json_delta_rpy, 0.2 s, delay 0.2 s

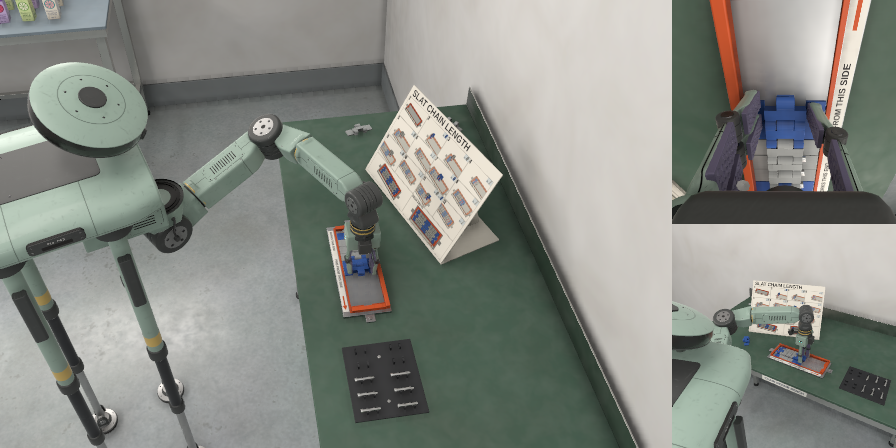R 654 -292 912, 0 0 -100, -95 31 0, 48. Base. Camera 70 -1339 2349, 30 61 -73, 90 -44 -1

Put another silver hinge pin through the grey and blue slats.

{"arm": {"position": {"x": -0.6, "y": 0.7, "z": 18.9}, "grip": 0.42}}
